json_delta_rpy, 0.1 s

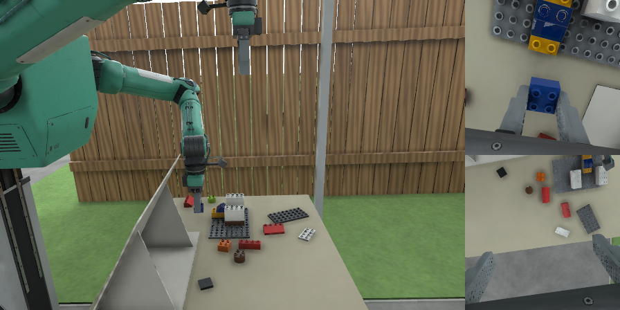R 579 7 504, 0 0 -100, 0 100 0, 110. L 420 182 57, 0 0 -100, 3 -100 0, 31. Base. Camera 548 -773 521, 0 96 -29, 100 -1 -4

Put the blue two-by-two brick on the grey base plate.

{"left": {"position": {"x": 13.1, "y": -21.6, "z": -1.2}, "rotation": {"roll": 0.3, "pitch": 0.2, "yaw": -0.9}, "grip": 0.19}}
